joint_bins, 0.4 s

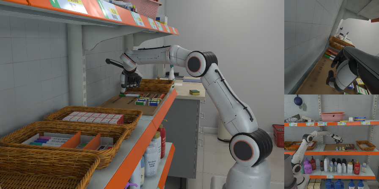R joints 32 32 63 -58 60 62, 685 -517 54, 25 -19 -95, 1 -98 20, 3, tips 24 49 155, 25 84 157, 9 62 105, -14 57 94, -30 56 85. Torso joints 404. Base. Camera 227 1009 357, 22 -96 -19, -97 -23 1

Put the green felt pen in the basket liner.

152 166 77 155 117 96 5 128 128 128 128 128 128 128 128 128 128 128 128 128 128 128 128 128 128 128
